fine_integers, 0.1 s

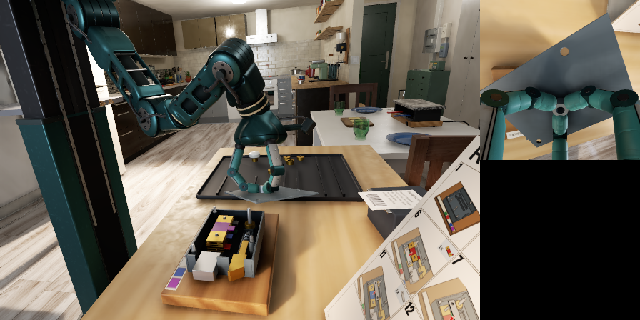R 576 -193 922, 11 -30 -95, -33 -91 25, 12, tips 0 -13 136, 13 7 136, -13 7 136. Base. Camera 698 -647 1154, -32 89 -33, 95 32 -7
57579,-19305,92216,28078,-4614,2262,1212,0,-1348,13578,1272,735,13597,-1291,746,13627,0,0,0

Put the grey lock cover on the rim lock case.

54150,-20354,91659,28365,-8899,1182,0,0,355,12174,-1227,-565,11192,1210,-555,11030,0,0,0
